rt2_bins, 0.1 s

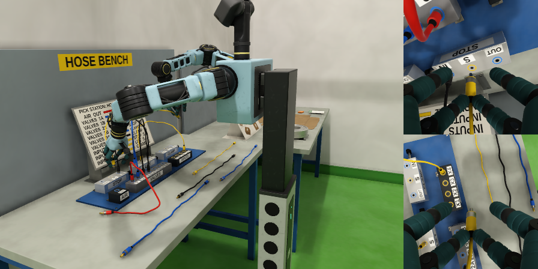R 405 -89 307, -10 -40 -91, -97 24 0, 40, tips 19 -28 131, 19 29 131, -19 10 132, -19 -9 132. L 530 231 142, 38 -19 -91, 42 91 -1, 40, tips 19 28 131, 19 -28 131, -19 -9 132, -19 9 132. Base. Camera -347 1206 574, 42 -87 -25, -90 -43 -2

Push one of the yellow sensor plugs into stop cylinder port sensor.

0 129 129 129 123 128 128 163 128 128 128 128 128 128 128 128 128 128 128 128 132 126 120 128 128 128 162 128 128 128 128 128 128 128 128 128 128 128 128 128 128 128
